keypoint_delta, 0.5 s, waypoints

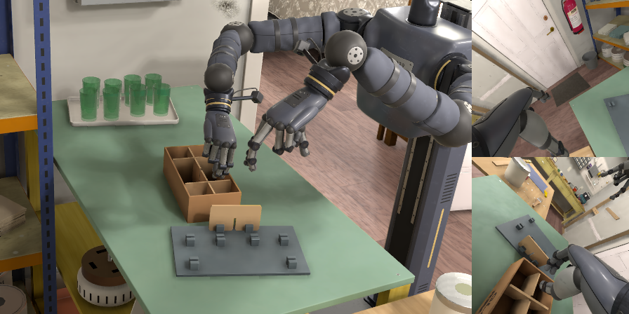R 34 847 1543, -16 98 -13, 29 -8 -95, 20, tips 17 28 126, 24 62 125, 6 63 126, -10 40 66, -21 39 59. L 134 615 1191, 0 100 0, 86 0 51, 96, tips 15 12 123, 23 -106 124, 6 -106 125, -10 -40 67, -22 -39 60. Base. Camera 1771, 4 46 89, 100 -9 0

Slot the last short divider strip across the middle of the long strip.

R529515420547503509534504515t497503499i500500500m500500500r500500500l500500500 L500502498500501500500501500t500500500i500500500r500500500l500500500 B500500500
